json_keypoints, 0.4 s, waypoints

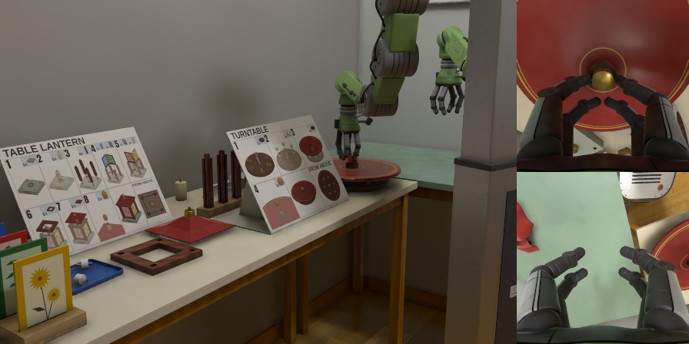R 389 -358 247, 0 0 -100, 0 100 0, 50, tips 18 -33 146, 18 33 146, -18 33 146, -18 -33 146. L 503 9 101, 0 0 -100, -94 34 0, 34, tips 18 25 147, 18 -25 147, -18 -10 142, -18 10 143. Base. Camera -1042 1330 514, 83 -51 -22, -53 -85 -2
{"right": {"points": [389.6, -358.3, 367.3, 389.4, -393.0, 247.3, 389.4, -323.3, 247.4], "thumb": [18.4, -32.9, 146.4], "index": [18.4, 32.8, 146.1], "middle": [-18.4, 32.8, 146.1], "ring": [-18.4, -33.1, 146.1]}, "left": {"points": [503.3, 8.3, 220.8, 478.0, 17.6, 100.8, 528.4, -0.4, 100.7], "thumb": [18.3, 24.6, 146.9], "index": [18.4, -25.0, 147.0], "middle": [-18.4, -10.0, 142.5], "ring": [-18.4, 9.9, 142.5]}, "base": [0.0, 0.0, 0.000]}

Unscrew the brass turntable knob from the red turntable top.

{"right": {"points": [390.0, -358.3, 367.2, 389.6, -393.1, 247.2, 389.6, -323.3, 247.3], "thumb": [18.4, -32.6, 146.7], "index": [18.4, 33.1, 145.9], "middle": [-18.4, 33.1, 145.9], "ring": [-18.4, -32.8, 146.4]}, "left": {"points": [513.4, -1.4, 219.8, 503.5, 27.2, 99.7, 523.6, -30.7, 99.9], "thumb": [18.3, 28.6, 146.9], "index": [18.4, -29.0, 147.0], "middle": [-18.4, -28.0, 146.0], "ring": [-18.4, 27.9, 146.1]}}
